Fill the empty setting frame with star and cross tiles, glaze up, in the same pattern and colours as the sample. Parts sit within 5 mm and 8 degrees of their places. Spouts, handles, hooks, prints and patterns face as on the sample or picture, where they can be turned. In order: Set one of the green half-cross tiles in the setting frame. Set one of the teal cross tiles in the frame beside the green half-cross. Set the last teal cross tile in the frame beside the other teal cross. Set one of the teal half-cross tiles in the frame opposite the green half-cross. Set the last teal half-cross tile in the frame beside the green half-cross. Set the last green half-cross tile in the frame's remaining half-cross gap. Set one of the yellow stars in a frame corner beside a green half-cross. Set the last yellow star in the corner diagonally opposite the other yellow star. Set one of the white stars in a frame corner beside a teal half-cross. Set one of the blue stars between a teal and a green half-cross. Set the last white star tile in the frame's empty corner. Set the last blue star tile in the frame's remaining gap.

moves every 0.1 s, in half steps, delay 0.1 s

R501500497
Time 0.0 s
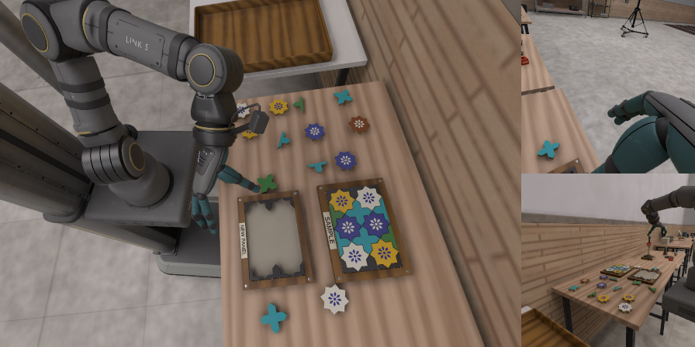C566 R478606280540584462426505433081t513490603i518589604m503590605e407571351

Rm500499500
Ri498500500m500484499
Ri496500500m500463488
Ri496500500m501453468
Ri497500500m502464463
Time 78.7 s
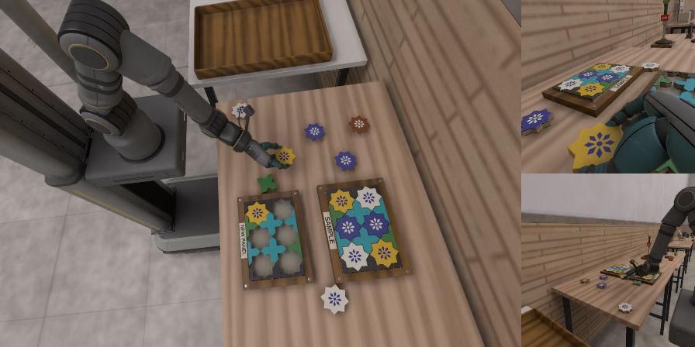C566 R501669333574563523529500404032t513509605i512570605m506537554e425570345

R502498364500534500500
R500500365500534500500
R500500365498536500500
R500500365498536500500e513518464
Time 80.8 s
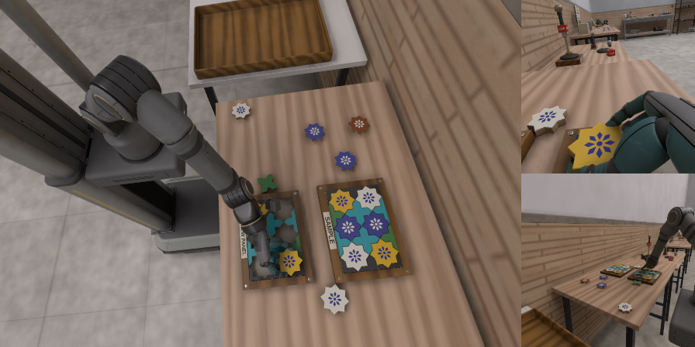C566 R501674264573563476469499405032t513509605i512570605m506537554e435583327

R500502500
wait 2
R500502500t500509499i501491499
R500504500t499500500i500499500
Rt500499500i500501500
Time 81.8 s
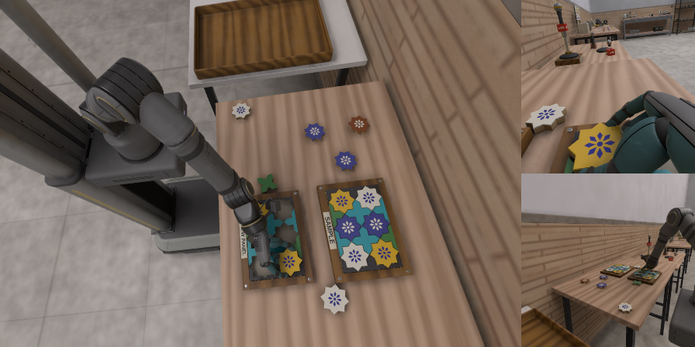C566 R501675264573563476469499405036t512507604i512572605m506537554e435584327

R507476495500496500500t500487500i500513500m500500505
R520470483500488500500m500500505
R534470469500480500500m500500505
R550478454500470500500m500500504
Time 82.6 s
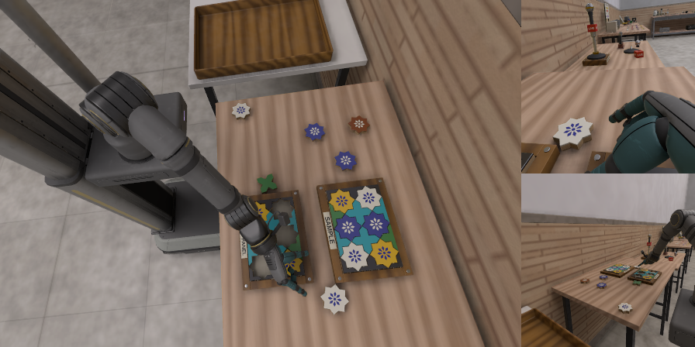C566 R511669255577564492490499400055t513493604i512584605m506537562e433586320

R567510437500460500500
R558522445500466500500
R545530451500472498500
R529536465500482498500
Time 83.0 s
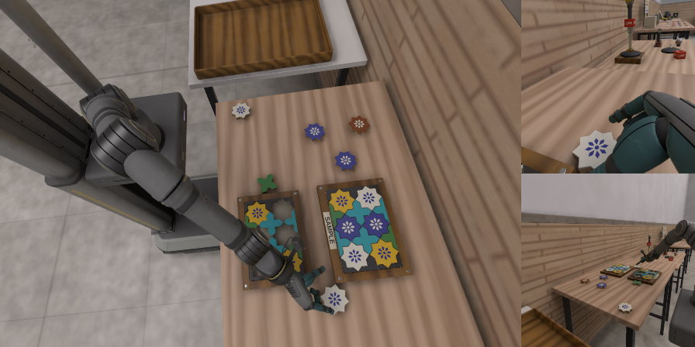C566 R523671246575565510514500401055t513493604i512584605m506537562e430600306

R515536478
R507526491
hold
hold
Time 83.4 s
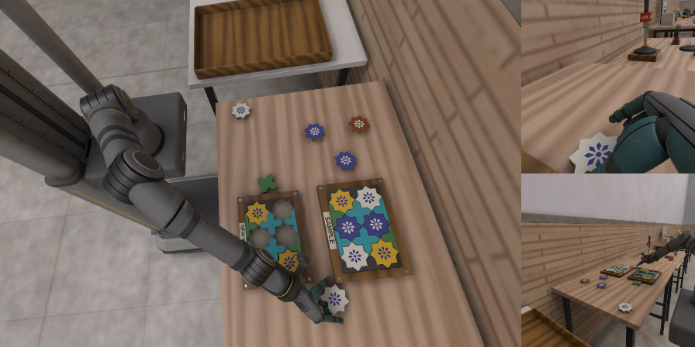C566 R527677242575565516521500402055t513493604i512584605m506537562e428612299

hold
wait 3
R500498502
hold
hold
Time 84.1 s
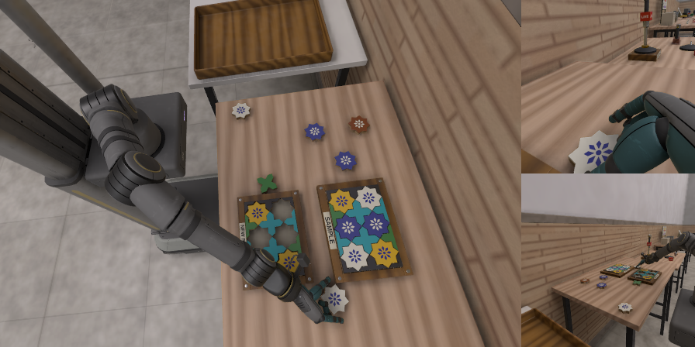C566 R527677242575564516521500402055t513493604i512584605m506537562e428613299

hold
R502514502t500503500i500498500
R505526503t500509500i500493500
R505526503t500512500i500490500
R502514502500498500500t500511500
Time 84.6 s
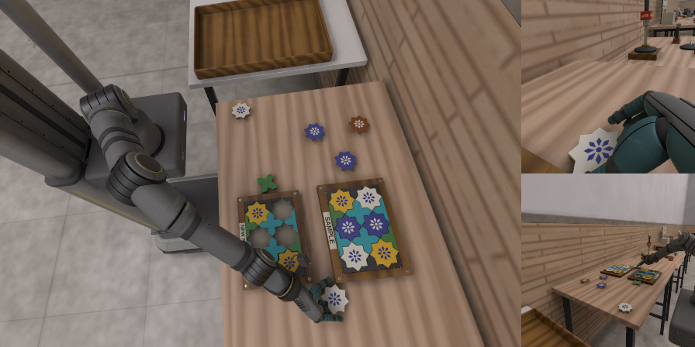C566 R527679242575564516521500402050t513497605i512581606m506537562e428614299

Rt500511500i500492499
Rt500505500i500496500
Rt500499500i500501500
Rt501505500i501495500
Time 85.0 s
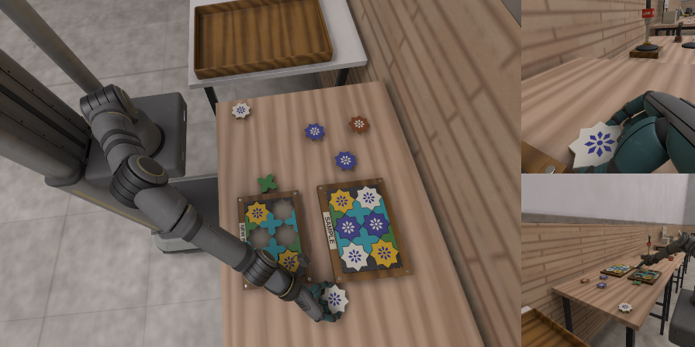C566 R527681242575564517522500403034t513508605i512572605m506537562e428616299

Rt501511499i501488499m500500498
R500498500t501517498i502483498m500500497
R500488500
R500474500t500518498i501483498m500500497
R496456503500502500500t501518498
R487444510500506500500m500500497
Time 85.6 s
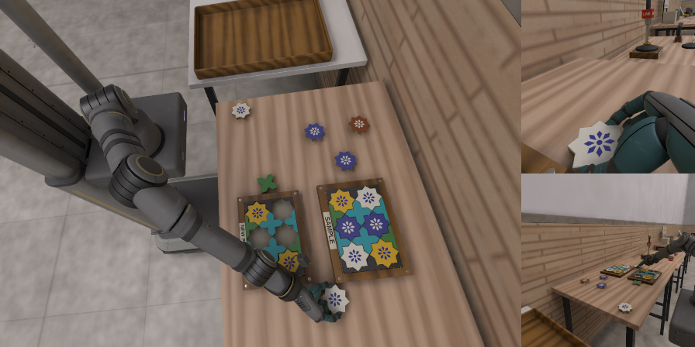C566 R527679242575564517522500403032t513509605i513570605m506537559e428615299

R463444524500514500500
R433452537500522500500
R404468547500532500500i502483498m500500498
R386484552500538502500
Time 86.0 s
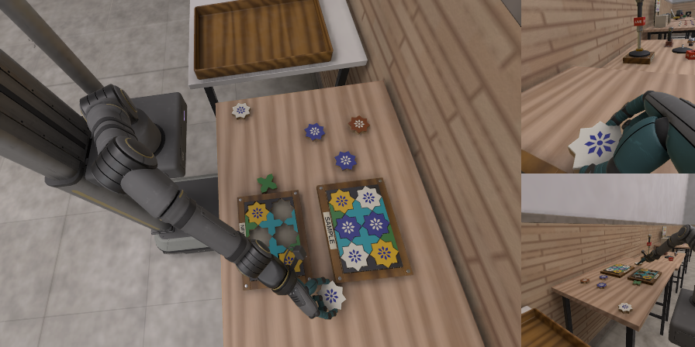C566 R523671245576564512516500401032t512510605i512570605m506537556e427601303

R379494557500540502500
R377498557500542502500m500501498
R383500556500540500500
R391504553500538502500
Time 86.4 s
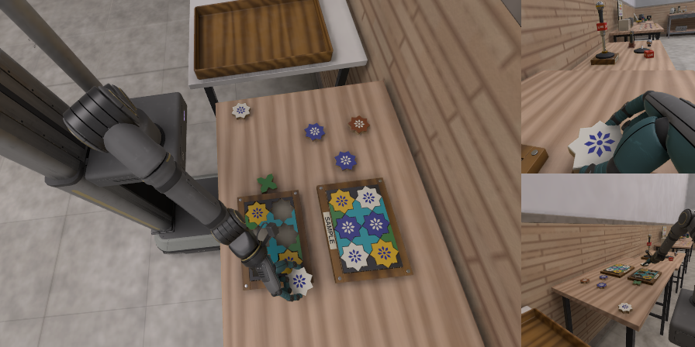C566 R503669254577564495494500400032t512510605i513570605m506537554e426583315

R408508546500532502500
R425514538500526502500
R451520526500516502500
R472524514500510500500
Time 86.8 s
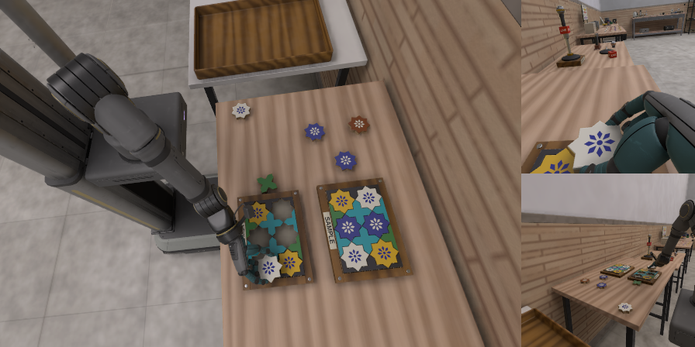C566 R487669261574564480474500403032t512510605i513570605m506538553e424576323

hold
hold
hold
hold
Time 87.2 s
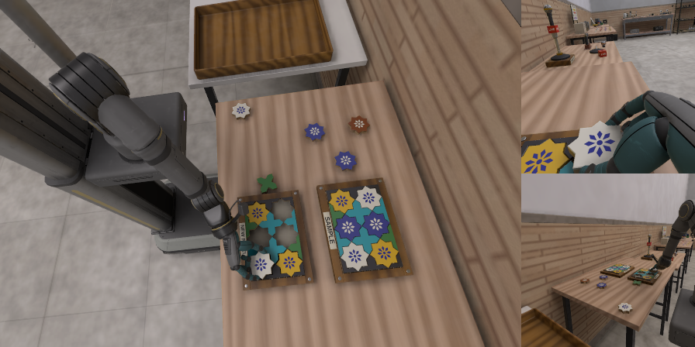C566 R483672263573564477470500405032t512510605i513570605m506538553e424577323

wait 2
R500500500
R500502498
hold
Rt503517497i501483498
R502498500
hold
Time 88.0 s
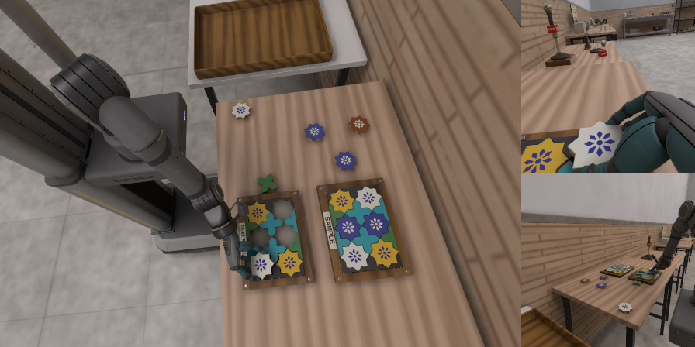C566 R483673262573564477470500405032t513510605i513570605m506538553e424577323

hold
R502502502501500504500
R503504504499500508500
R503506504
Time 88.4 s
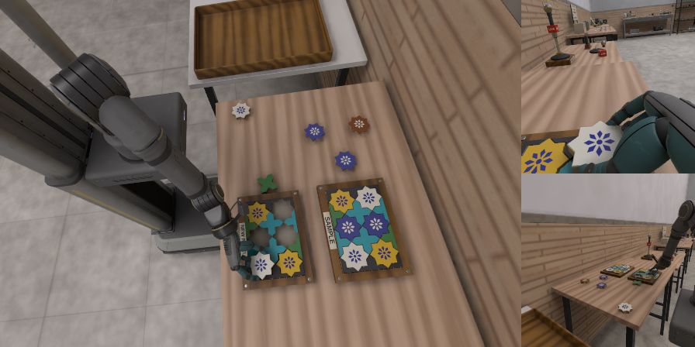C566 R483673262573564477470500405032t514510604i512570605m506538553e424577323

R502508502
Rt500517498
hold
hold
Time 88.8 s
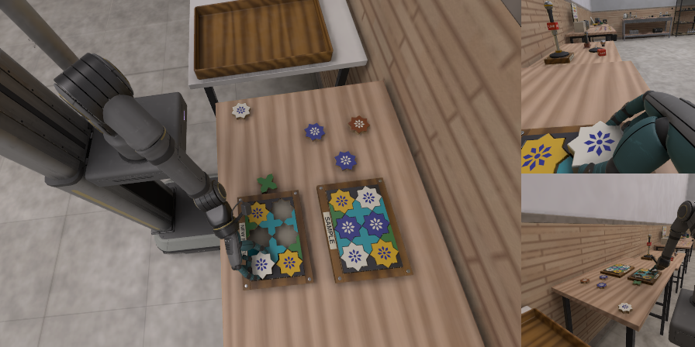C566 R483674263571566477470498405032t514510604i512570605m506538553e426578323

hold
R500502500t500509500i500491500
R500504500t501500500i500500501
Rt500499500i500501500
